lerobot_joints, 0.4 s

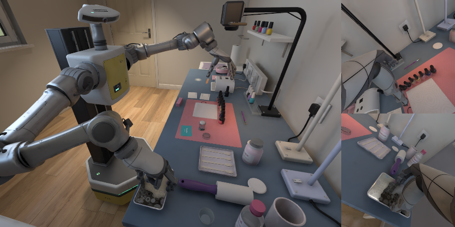R joints -7 75 13 129 60 -73 36, 501 -503 52, 1 0 -100, 100 -3 1, 69, tips 11 6 134, 26 90 136, 7 93 135, -11 47 60. L joints 91 47 -66 107 65 -89 78, 687 61 218, 0 0 -100, -100 0 0, 104, tips 9 10 133, 25 -112 135, 7 -113 135, -11 -113 131. Torso joints 517. Camera 616 -774 486, -20 82 -53, 97 23 -1
{"right_j1.pos": -7.3, "right_j2.pos": 74.5, "right_j3.pos": 13.2, "right_j4.pos": 129.3, "right_j5.pos": 59.9, "right_j6.pos": -72.8, "right_j7.pos": 35.8, "right_grip.pos": 67, "right_thumb_x.pos": 11.3, "right_thumb_y.pos": 6.3, "right_thumb_z.pos": 134.1, "right_index_x.pos": 26.0, "right_index_y.pos": 90.2, "right_index_z.pos": 135.5, "right_middle_x.pos": 7.4, "right_middle_y.pos": 93.2, "right_middle_z.pos": 135.1, "right_ring_x.pos": -11.5, "right_ring_y.pos": 47.0, "right_ring_z.pos": 60.1, "left_j1.pos": 91.0, "left_j2.pos": 46.7, "left_j3.pos": -65.7, "left_j4.pos": 107.1, "left_j5.pos": 65.2, "left_j6.pos": -89.4, "left_j7.pos": 78.4, "left_grip.pos": 100, "left_thumb_x.pos": 8.8, "left_thumb_y.pos": 9.9, "left_thumb_z.pos": 133.1, "left_index_x.pos": 24.9, "left_index_y.pos": -112.5, "left_index_z.pos": 134.8, "left_middle_x.pos": 6.5, "left_middle_y.pos": -112.5, "left_middle_z.pos": 135.3, "left_ring_x.pos": -11.3, "left_ring_y.pos": -113.1, "left_ring_z.pos": 131.3, "t1.pos": 516.8}

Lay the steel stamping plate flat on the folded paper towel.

{"right_j1.pos": 6.4, "right_j2.pos": 78.4, "right_j3.pos": 2.5, "right_j4.pos": 135.0, "right_j5.pos": 59.8, "right_j6.pos": -78.5, "right_j7.pos": 48.1, "right_grip.pos": 53, "right_thumb_x.pos": 13.1, "right_thumb_y.pos": 35.7, "right_thumb_z.pos": 130.8, "right_index_x.pos": 24.6, "right_index_y.pos": 76.0, "right_index_z.pos": 134.2, "right_middle_x.pos": 6.8, "right_middle_y.pos": 79.8, "right_middle_z.pos": 133.0, "right_ring_x.pos": -11.5, "right_ring_y.pos": 46.3, "right_ring_z.pos": 60.4, "left_j1.pos": 86.6, "left_j2.pos": 58.5, "left_j3.pos": -63.0, "left_j4.pos": 114.3, "left_j5.pos": 67.2, "left_j6.pos": -86.9, "left_j7.pos": 74.0, "left_grip.pos": 100, "left_thumb_x.pos": 8.8, "left_thumb_y.pos": 9.9, "left_thumb_z.pos": 133.1, "left_index_x.pos": 24.9, "left_index_y.pos": -112.5, "left_index_z.pos": 134.8, "left_middle_x.pos": 6.5, "left_middle_y.pos": -112.6, "left_middle_z.pos": 135.3, "left_ring_x.pos": -11.3, "left_ring_y.pos": -113.2, "left_ring_z.pos": 131.3, "t1.pos": 517.2}
